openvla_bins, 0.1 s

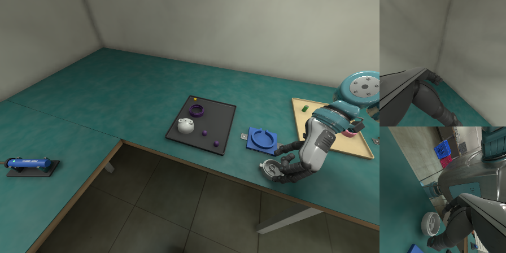R 233 100 399, -41 47 78, -40 68 -62, 45, tips 15 6 125, 15 88 125, 6 44 74. L -112 -263 199, 52 -10 85, 76 51 -40, 96, tips 15 12 123, 21 -106 124, 4 -106 125. Base. Camera 407, 0 -66 -75

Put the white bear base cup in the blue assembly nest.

128 132 131 128 128 128 117 128 128 128 128 128 128 128 128 128 128 128 128 128 128 128 255 128 128 128 128 128 128 128 128 128 128 128 128
